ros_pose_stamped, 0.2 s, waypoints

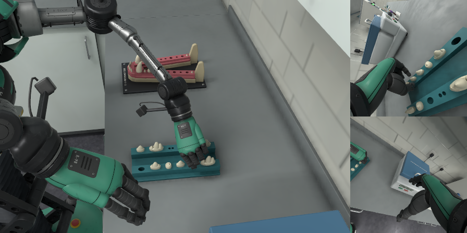R 427 -278 323, 0 0 -100, 100 0 0, 96, tips 15 -12 123, 21 106 124, 4 106 125, -13 107 122, -28 104 102. L 588 18 52, 34 5 -94, -15 99 0, 10, tips 15 -29 124, 15 -65 125, 7 -43 74, -10 -40 66, -21 -39 60. Camera 537 -549 800, -1 70 -71, 100 4 3
right_pose: {position: {x: 0.4267, y: -0.2783, z: 0.3229}, orientation: {x: 0.707, y: 0.707, z: 0.000, w: 0.000}}
right_gripper: {position: 0.0960}
right_thumb: {thumb_x: 0.0149, thumb_y: -0.0120, thumb_z: 0.1231}
right_index: {index_x: 0.0211, index_y: 0.1056, index_z: 0.1242}
right_middle: {middle_x: 0.0039, middle_y: 0.1063, middle_z: 0.1253}
right_ring: {ring_x: -0.0125, ring_y: 0.1067, ring_z: 0.1216}
right_little: {little_x: -0.0282, little_y: 0.1044, little_z: 0.1022}
left_pose: {position: {x: 0.5879, y: 0.0183, z: 0.0519}, orientation: {x: -0.076, y: 0.982, z: 0.014, w: 0.174}}
left_gripper: {position: 0.0104}
left_thumb: {thumb_x: 0.0150, thumb_y: -0.0287, thumb_z: 0.1244}
left_index: {index_x: 0.0153, index_y: -0.0646, index_z: 0.1251}
left_middle: {middle_x: 0.0067, middle_y: -0.0434, middle_z: 0.0738}
left_ring: {ring_x: -0.0101, ring_y: -0.0400, ring_z: 0.0660}
left_little: {little_x: -0.0210, little_y: -0.0390, little_z: 0.0598}

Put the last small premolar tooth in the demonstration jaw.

right_pose: {position: {x: 0.4265, y: -0.2783, z: 0.3230}, orientation: {x: 0.708, y: 0.706, z: 0.000, w: 0.000}}
left_pose: {position: {x: 0.5881, y: 0.0182, z: 0.0445}, orientation: {x: -0.077, y: 0.982, z: 0.013, w: 0.175}}
left_gripper: {position: 0.0107}
left_thumb: {thumb_x: 0.0152, thumb_y: -0.0283, thumb_z: 0.1245}
left_index: {index_x: 0.0152, index_y: -0.0644, index_z: 0.1251}
left_middle: {middle_x: 0.0066, middle_y: -0.0430, middle_z: 0.0733}
left_ring: {ring_x: -0.0104, ring_y: -0.0404, ring_z: 0.0660}
left_little: {little_x: -0.0207, little_y: -0.0390, little_z: 0.0600}
